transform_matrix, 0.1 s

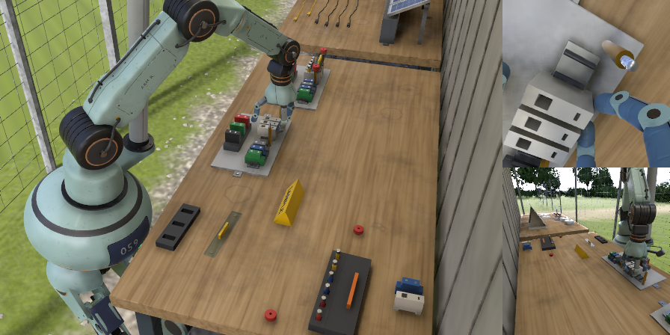R 158 541 40, -3 4 -100, 96 29 -2, 63, tips 0 -81 145, 15 9 147, -17 9 147. Base. Camera 895 -664 935, -46 65 -60, 82 57 0
matrix: -0.287 0.958 -0.027 0.158 0.957 0.288 0.035 0.541 0.042 -0.016 -0.999 0.040; gripper: 0.063; thumb: 0.000 -0.081 0.145; index: 0.015 0.009 0.147; middle: -0.017 0.009 0.147
base: 0.000 0.000 0.000

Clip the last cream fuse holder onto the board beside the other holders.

matrix: -0.287 0.958 -0.026 0.158 0.957 0.288 0.035 0.541 0.041 -0.015 -0.999 0.041; gripper: 0.061; thumb: 0.000 -0.081 0.144; index: 0.015 0.008 0.147; middle: -0.016 0.009 0.147
